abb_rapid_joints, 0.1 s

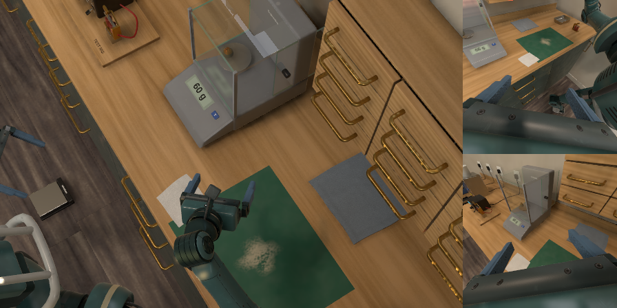R joints 22 81 32 133 -103 93 29, 385 -383 1208, 87 -7 -49, 2 -99 17, 110. L joints 66 34 -26 125 -76 88 -9, 342 48 1153, 5 -81 -59, -99 2 -12, 110. Torso joints 349. Camera -175 -531 2667, 39 9 -91, 23 -97 0
T_ROB_R: MoveAbsJ [22.5,80.6,32.2,133.1,-102.5,93.0,28.8], vmax, fine, tool0;
T_ROB_R: g_MoveTo 110.0;
T_ROB_L: MoveAbsJ [66.5,33.7,-25.6,124.5,-76.3,88.4,-8.9], vmax, fine, tool0;
T_ROB_L: g_MoveTo 110.0;
Set_torso [349.0];

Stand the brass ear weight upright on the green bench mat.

T_ROB_R: MoveAbsJ [22.8,82.4,31.9,132.2,-101.4,92.1,29.1], vmax, fine, tool0;
T_ROB_L: MoveAbsJ [67.8,33.3,-25.5,123.8,-75.9,88.9,-8.4], vmax, fine, tool0;
Set_torso [335.9];
